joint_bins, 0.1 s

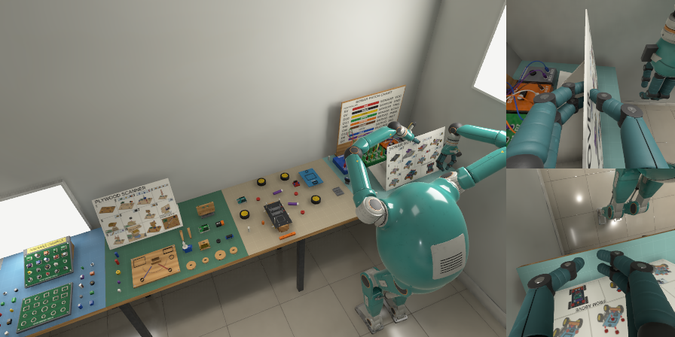R joints 74 136 -51 126 133 -86 -67, 263 -406 991, -20 16 -97, 16 98 12, 18, tips 0 -18 146, 12 17 146, -12 17 147. L joints 130 17 -70 71 -68 46 -99, 436 -332 1093, -3 -79 -61, -100 0 4, 0, tips 0 5 145, 12 -11 146, -12 -6 145. Torso joints 400. Base. Camera -729 996 2305, 73 -20 -66, -33 -94 -8

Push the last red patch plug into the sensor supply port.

128 128 128 128 128 128 128 36 128 128 128 128 128 128 128 128 128 125 125 131 118 133 133 120 0 128 128 128 128 128 128 128 128 128 128 128 128 128
